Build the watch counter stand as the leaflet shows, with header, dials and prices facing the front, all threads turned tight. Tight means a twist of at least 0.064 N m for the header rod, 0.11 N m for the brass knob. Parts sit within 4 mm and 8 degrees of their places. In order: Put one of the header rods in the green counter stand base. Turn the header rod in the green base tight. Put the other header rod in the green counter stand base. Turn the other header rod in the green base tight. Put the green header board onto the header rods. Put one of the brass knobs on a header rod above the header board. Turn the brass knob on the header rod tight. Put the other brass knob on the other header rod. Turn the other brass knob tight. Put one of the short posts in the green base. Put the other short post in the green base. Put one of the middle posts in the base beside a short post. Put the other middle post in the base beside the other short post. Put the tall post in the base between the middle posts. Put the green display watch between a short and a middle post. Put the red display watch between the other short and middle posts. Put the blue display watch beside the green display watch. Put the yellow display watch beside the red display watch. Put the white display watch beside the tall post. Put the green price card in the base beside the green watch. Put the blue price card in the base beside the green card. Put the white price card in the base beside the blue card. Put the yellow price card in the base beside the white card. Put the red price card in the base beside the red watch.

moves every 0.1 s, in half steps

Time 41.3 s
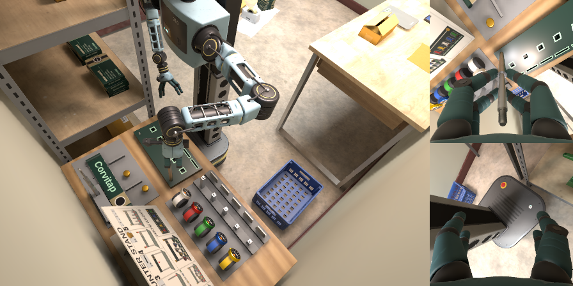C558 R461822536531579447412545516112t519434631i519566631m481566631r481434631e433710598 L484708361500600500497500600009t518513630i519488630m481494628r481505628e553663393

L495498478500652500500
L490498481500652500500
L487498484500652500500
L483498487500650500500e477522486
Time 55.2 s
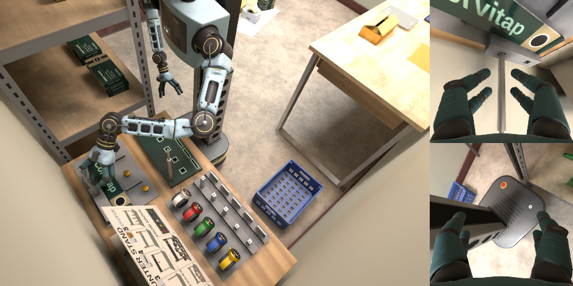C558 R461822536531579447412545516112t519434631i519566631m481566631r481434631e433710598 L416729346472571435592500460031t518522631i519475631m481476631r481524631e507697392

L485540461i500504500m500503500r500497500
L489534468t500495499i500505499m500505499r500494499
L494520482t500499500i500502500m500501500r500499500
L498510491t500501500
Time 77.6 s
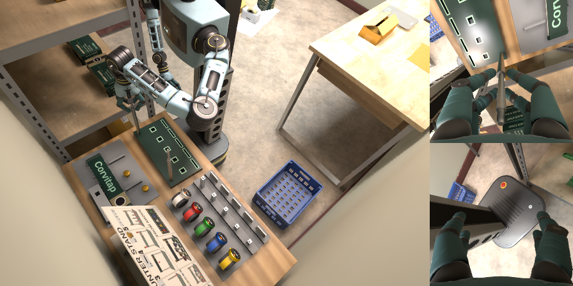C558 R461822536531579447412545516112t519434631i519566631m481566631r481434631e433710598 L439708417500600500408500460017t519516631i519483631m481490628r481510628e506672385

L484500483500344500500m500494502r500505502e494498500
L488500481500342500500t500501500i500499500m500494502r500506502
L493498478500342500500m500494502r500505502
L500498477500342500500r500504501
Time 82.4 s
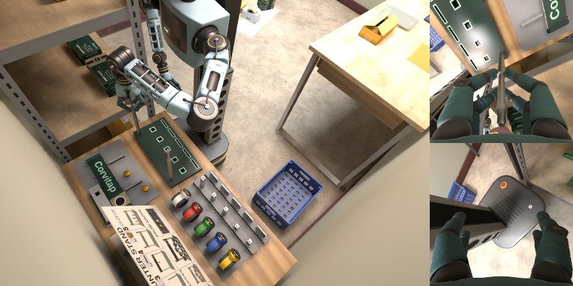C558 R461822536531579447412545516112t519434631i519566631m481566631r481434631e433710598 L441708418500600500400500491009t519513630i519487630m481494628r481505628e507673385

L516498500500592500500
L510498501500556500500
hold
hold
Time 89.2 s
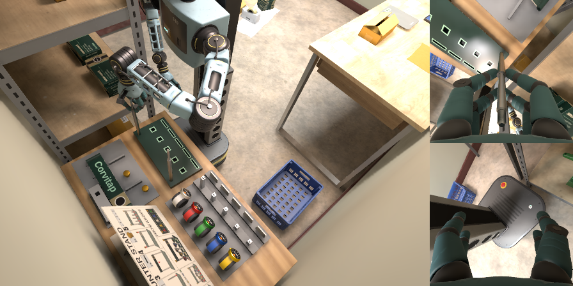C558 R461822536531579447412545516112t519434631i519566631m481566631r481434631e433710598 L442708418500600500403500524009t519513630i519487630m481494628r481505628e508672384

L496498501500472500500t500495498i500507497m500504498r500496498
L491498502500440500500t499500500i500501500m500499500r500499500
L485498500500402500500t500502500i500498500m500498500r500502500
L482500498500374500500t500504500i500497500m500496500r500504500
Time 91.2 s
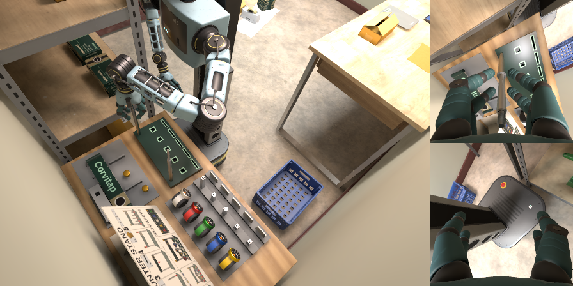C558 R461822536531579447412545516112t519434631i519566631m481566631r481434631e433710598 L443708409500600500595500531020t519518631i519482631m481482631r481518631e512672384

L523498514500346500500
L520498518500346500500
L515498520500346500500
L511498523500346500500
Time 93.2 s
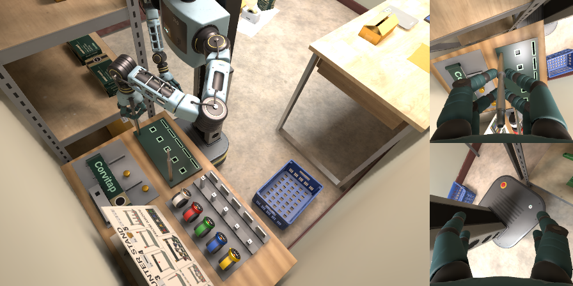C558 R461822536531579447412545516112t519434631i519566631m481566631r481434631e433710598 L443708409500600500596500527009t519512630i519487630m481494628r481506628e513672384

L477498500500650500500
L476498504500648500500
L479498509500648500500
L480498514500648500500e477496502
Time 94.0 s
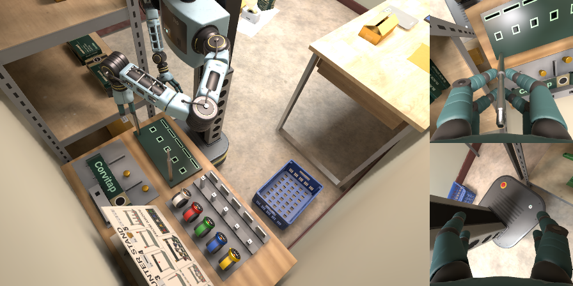C558 R461822536531579447412545516112t519434631i519566631m481566631r481434631e433710598 L437708412500600500520500402009t519512630i519487630m481494628r481506628e506672385

L500498523500632500500
L503498519500608500500
L505498514500572500500
hold
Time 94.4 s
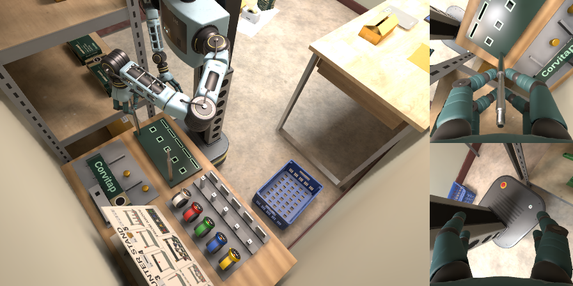C558 R461822536531579447412545516112t519434631i519566631m481566631r481434631e433710598 L437708414500600500467500405009t519512630i519487630m481494628r481506628e505673385

L503498505
hold
hold
hold
L501498504500512500500t499484493i501522489m500515492r500484492
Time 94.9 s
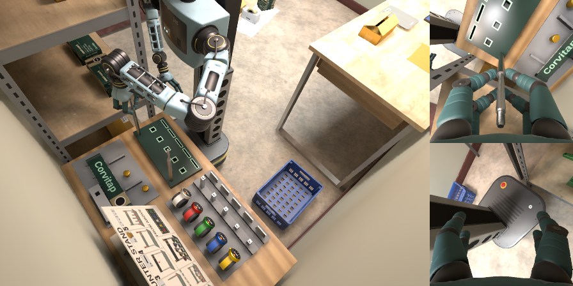C558 R461822536531579447412545516112t519434631i519566631m481566631r481434631e433710598 L437708415500600500461500408009t519512630i519487630m481494628r481506628e505673385

L502498507500528500500t499478488i501531481m500524484r500476484
L504498509500544500500t499478488i501531481e502494499
L506498510500556500500i501531481
L508498510500556500500i501531482m500523485r500477485
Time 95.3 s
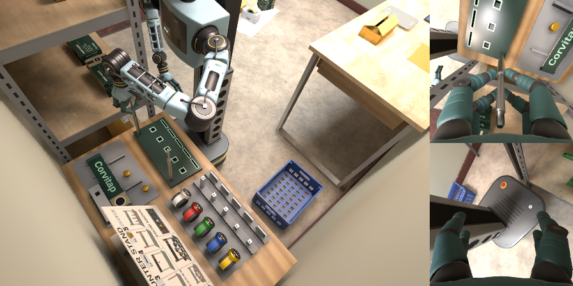C558 R461822536531579447412545516112t519434631i519566631m481566631r481434631e433710598 L437708416500600501441500419008t519511630i519487630m481495627r481505627e505673385

L506498510500550500500i501531482
L504498507500532500500
hold
hold
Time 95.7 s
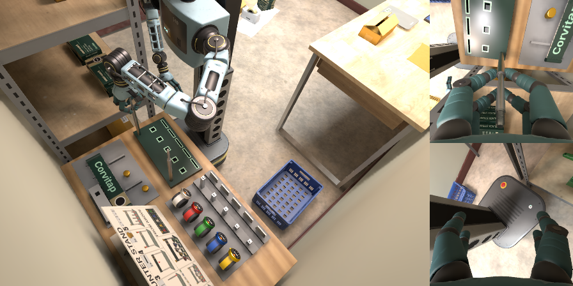C558 R461822536531579447412545516112t519434631i519566631m481566631r481434631e433710598 L438708416500600501428500431008t520511630i519487630m481495627r481505627e505672385

hold
L501498502498502500500t498479489i501531482
Li501531482
Li502531482
L503498503500512500500i502531482
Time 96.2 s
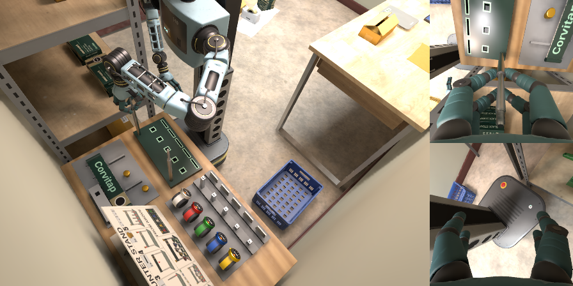C558 R461822536531579447412545516112t519434631i519566631m481566631r481434631e433710598 L438708416500600500427500431008t520511630i519487630m481495627r481505627e505672385

L507498506500530500500i502531482
L509498506500548500500i502530482m500523486
L510498509500558500500i502530482
L508498508500552500500i502530482
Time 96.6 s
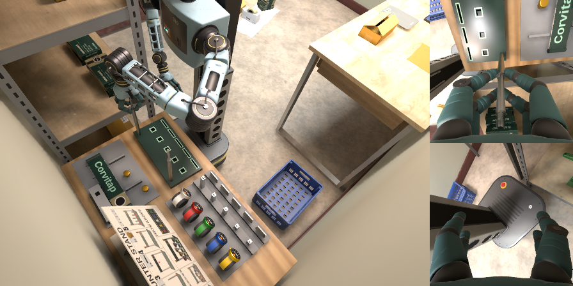C558 R461822535531579447412545516112t519434631i519566631m481566631r481434631e433710598 L439708417500600500415500447007t520511630i519488630m481495628r481505627e505673385

L506498508500536500500i502530482r500478485
L502498507t499490496i501516493m500512494r500488494
Lt500501500i500499500m500500499r500499500
Lt500503500i500498500m500498500r500502500
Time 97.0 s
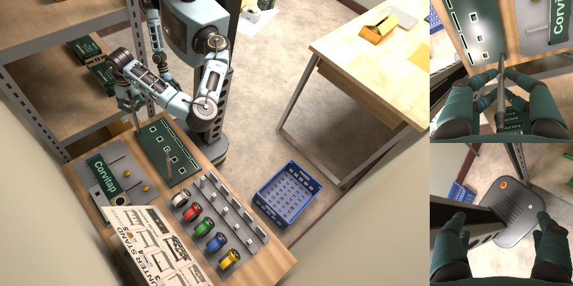C558 R461822535531579447412545516112t519434631i519566631m481566631r481434631e433710598 L440708417500600500408500460009t520512630i519487630m481494628r481505628e506673385

Lt500504500i500496500m500496500r500504500
Lt500509500i500491500m500490501r500511501
Lt499510500i500490500m500488502r500513502
Lt499506500i500494500m500489502r500512502
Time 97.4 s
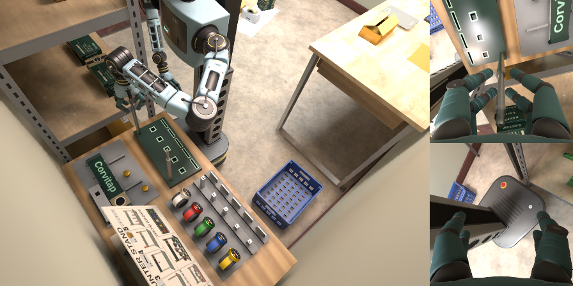C558 R461822536531579447412545516112t519434631i519566631m481566631r481434631e433710598 L439708418500600500408500461028t519522630i519478630m481483629r481516630e505673385

Lt499502501m500493502
Lm500496501r500505501
Li500500501m500497501
L502488500e498488500
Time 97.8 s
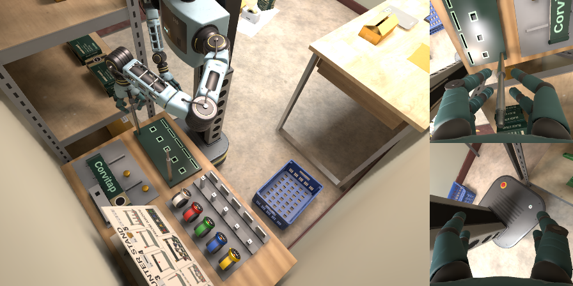C558 R461822536531579447412545516112t519434631i519566631m481566631r481434631e433710598 L439708417500600500408500461030t519523631i519477631m481478631r481522631e506673385

L502472500e503472497
L502438500e497452497
L502400500e496418501
L506372493e501398504
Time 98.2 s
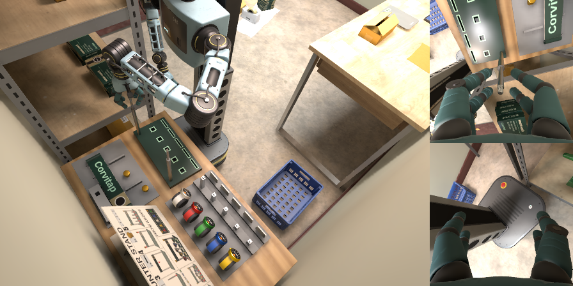C558 R461822536531579447412545516112t519434631i519566631m481566631r481434631e433710598 L439698417500600500408500461030t519523631i519477631m481477631r481523631e505666384

L509362480500498500500e515390508
L506384458500494500500t500512500i500489500m500489500r500512501e520410509
L497428437500490500500t500522500i500478500m500478500r500522501e517446506
L479484420500486500500r500520500
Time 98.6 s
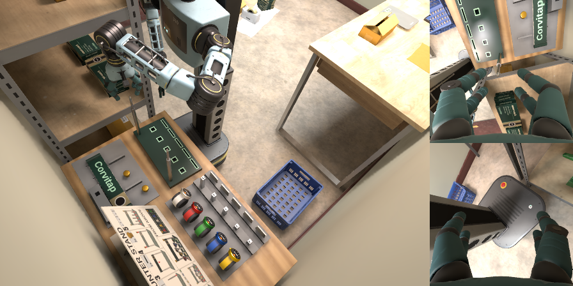C558 R461822536531579447412545516112t519434631i519566631m481566631r481434631e433710598 L439681410500600500409500457059t519538632i519463632m481464632r481536632e507651386

L455536408500484500500
L433576405500484500500
L419600403498484500500
L411612403498484501500
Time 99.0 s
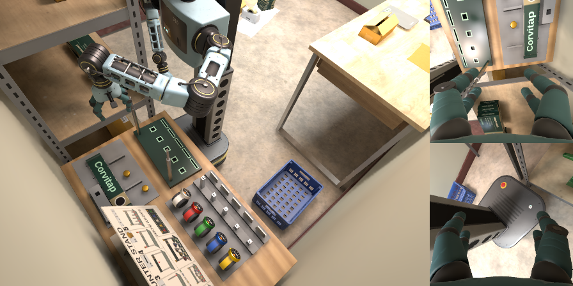C558 R461822536531579447412545516112t519434631i519566631m481566631r481434631e433710598 L431690397501600502413501451073t519544631i519455631m481456631r481544631e503654386

L409616405498484501500e434538514
L410620407498484501500e424534522
L414620408495484503500e416536528
L424622419495484503500
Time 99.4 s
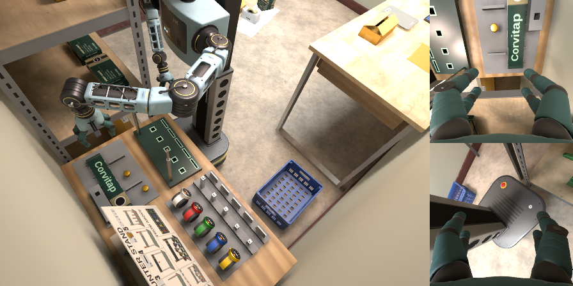C558 R461822536531579447412545516112t519434631i519566631m481566631r481434631e433710598 L414710380501600502418502442073t519545631i519455631m481455631r481545631e491660389

L439624433495488503500
L456626454
L475628475498496501500
L488614489
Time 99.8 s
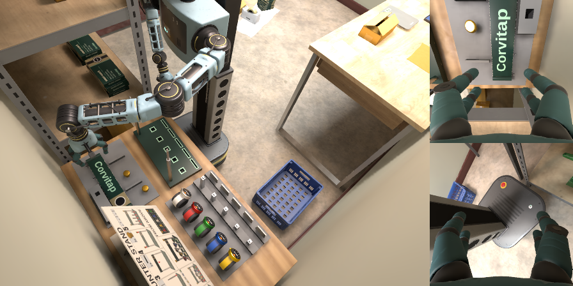C558 R461822536531579447412545516112t519434631i519566631m481566631r481434631e433710598 L407730373501600501421501439073t519545631i519455631m481455631r481545631e480668394

L499590498498498501500
L502560500
L502532500
hold
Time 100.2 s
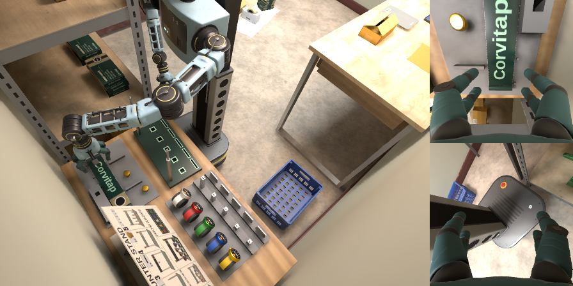C558 R461822536531579447412545516112t519434631i519566631m481566631r481434631e433710598 L407739372500600500421501438073t519545631i519455631m481455631r481545631e479674396

L501504502
hold
hold
L502510500
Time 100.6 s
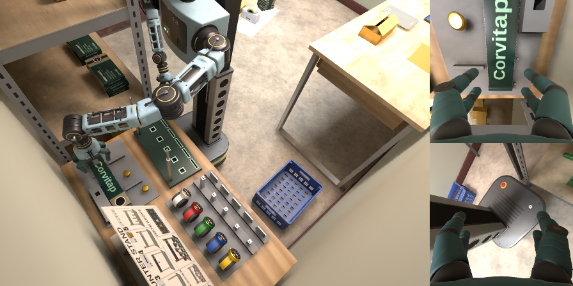C558 R461822536531579447412545516112t519434631i519566631m481566631r481434631e433710598 L406740373500600500421500438073t519545631i519455631m481455631r481545631e479674396

L504522501
L504542501500500502500
L503558503
L503558503
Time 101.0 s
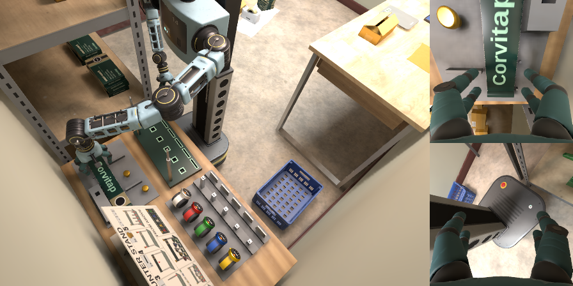C558 R461822536531579447412545516112t519434631i519566631m481566631r481434631e433710598 L407747373500600500421500438073t519545631i519455631m481455631r481545631e478677397

L503546503t500495500i500505500m500506500r500494500
L504528501t500489500i500511500m500512500r500488500
L504526501t500489500i500513500m500512500r500488500
Lt500497500i500508501m500505500r500495500
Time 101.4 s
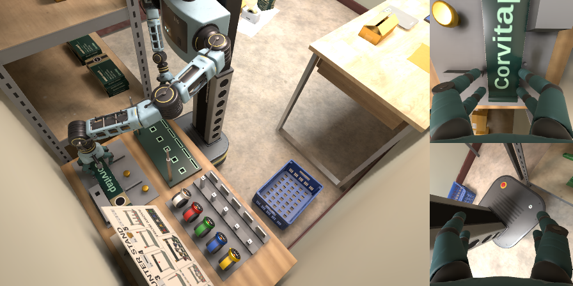C558 R461822536530579447412545516112t519434631i519566631m481566631r481434631e433710598 L407749374501600501421501438061t519535631i519459630m481464631r481536631e477679398

Lt500489498i500523498m500518497r500482497
Lt500479495i500537493m500531491r500469491
Lt500475493i500544489m500535487r500465487
Lt500507501i500507502m500489502r500511502
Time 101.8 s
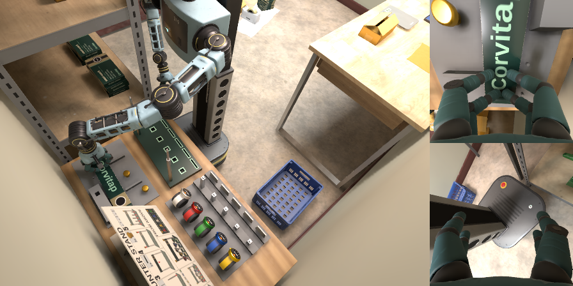C558 R461822536530579447412545516112t519434631i519566631m481566631r481434631e433710598 L407750374501600500421501438008t519512625i519489625m481494624r481507624e476679399

Lt500516504
Lt500524506i500478506m500476506
Lt500520504i500480504m500480504r500519504
Lt500509502i500481503m500482503r500511502
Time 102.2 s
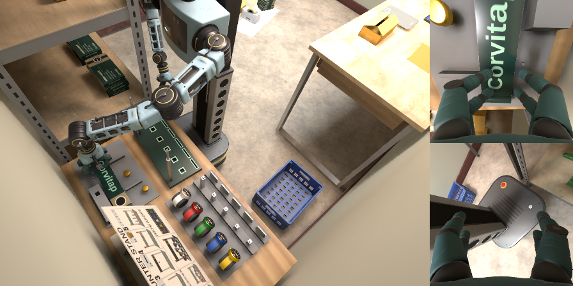C558 R461822536531579447412545516112t519434631i519566631m481566631r481434631e433710598 L406750373499600500422500438042t519536631i519478629m481478629r481532631e477679398

L502516499t500499500i500480503m500481503r500503500
L506510501t500495499i500479503m500480503r500499500
L506504501i500479503m500480503
L508492500i500481503m500481503
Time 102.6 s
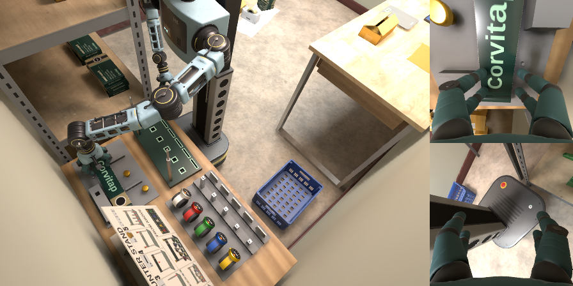C558 R461822536531579447412545516112t519434631i519566631m481566631r481434631e433710598 L406749373500600501421500438049t519532631i519467631m481466631r481532631e477679398

L510484494500502502500t500508500i500475500m500476500r500508500e516486485
L517482490500504502500t500511500i500472498m500481498r500511500e519484482
L525482484500506502500i500474497m500498499
L530488479500508500500t500504500i500498499m500507500
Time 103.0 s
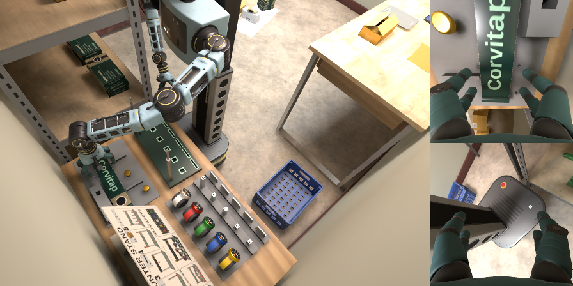C558 R461821536531579447412545516112t519434631i519566631m481566631r481434631e433710598 L409747371499600500420500440084t519542631i519442630m481449631r481542631e480677396

L531494475500508500500i500511500m500509500
L529498474500508500500i500514501m500506500
L526498478
L520498485500504500500i500505500
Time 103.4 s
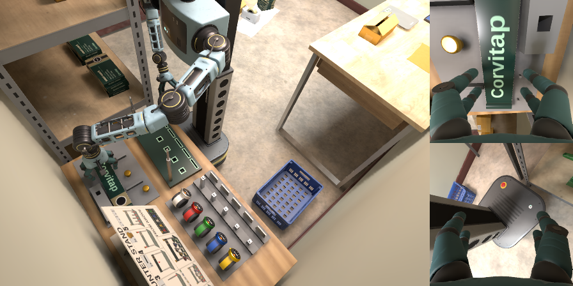C558 R461822536531579447412545516112t519434631i519566631m481566631r481434631e433710598 L413747367499600500418500443072t519543631i519455631m481456631r481543631e484676393

L515498491
hold
L504498499
hold
hold
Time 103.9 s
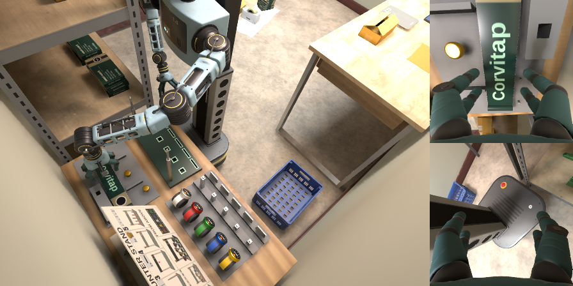C558 R461822536531579447412545516112t519434631i519566631m481566631r481434631e433710598 L414747366500600500417500444070t519543631i519457631m481457631r481543631e485676393

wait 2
L501502502498502500500
L503506503
L505512503
L507518504500502500500
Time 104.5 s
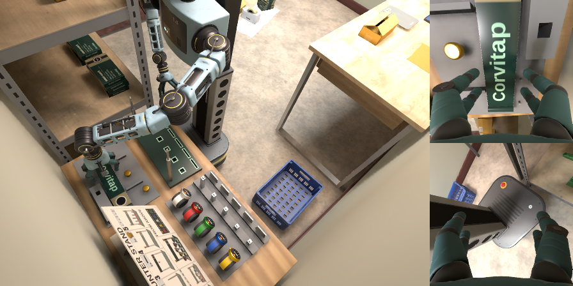C558 R461822536531579447412545516112t519434631i519566631m481566631r481434631e433710598 L414747366500600500417500444070t519543631i519457631m481457631r481543631e485677393

L506522501
L504522501500502500500
L502518500
L501512502
